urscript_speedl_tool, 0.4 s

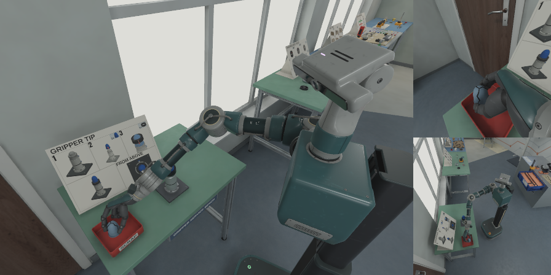R -331 764 410, -14 71 -69, -98 0 20, 34, tips 15 22 125, 24 71 126, 6 72 125, -10 41 64, -21 39 58. Base. Camera 844, 1 63 78, 100 -1 0

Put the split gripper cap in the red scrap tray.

speedl(in_tool([-0.002, 0.002, 0.000, 0.01, 0.01, -0.01]), a=5)
rq_move(204)
set_thumb([0.000, 0.000, 0.000])
set_index([-0.001, -0.002, -0.001])
set_middle([0.000, 0.000, 0.000])
set_ring([0.000, 0.000, 0.000])
set_little([0.000, 0.000, 0.000])
set_base([0.000, 0.000, 0.000])
